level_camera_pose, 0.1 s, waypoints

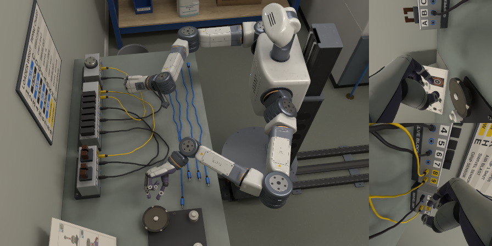R -256 1210 1054, -36 52 77, -91 -1 -42, 9, tips 15 30 124, 15 64 126, 7 44 74, -10 40 66, -21 39 59. L -130 1209 517, -16 61 -78, 99 10 -12, 8, tips 15 -30 124, 15 -64 125, 6 -43 74, -10 -40 66, -21 -39 60. Base. Camera 1322, -1 82 57, 100 2 0
R436802514464552577409499458009t500500500i500500500m500500500r500500500l500500500 L468802379484561422599510488008t500500500i500500500m500500500r500500500l500500500 B500500500

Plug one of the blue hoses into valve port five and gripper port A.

R437803518475553581403493475010i500501500r500500499l501500500 L471803376502556417599509508009i500499499l501500499
